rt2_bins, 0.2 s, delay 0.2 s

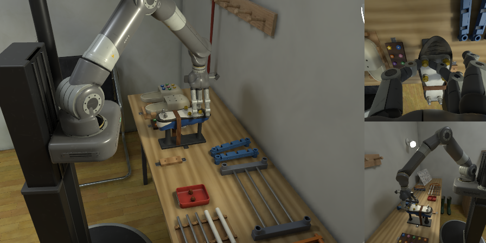R 497 396 191, 0 0 -100, 9 -100 0, 15, tips 0 -20 176, 30 97 176, 0 18 177, -30 95 176. Base. Camera 305 -910 937, 8 84 -54, 100 -8 2

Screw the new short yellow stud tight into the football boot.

0 128 128 133 128 128 128 209 128 127 128 128 136 123 128 129 128 128 140 120 128 128 128
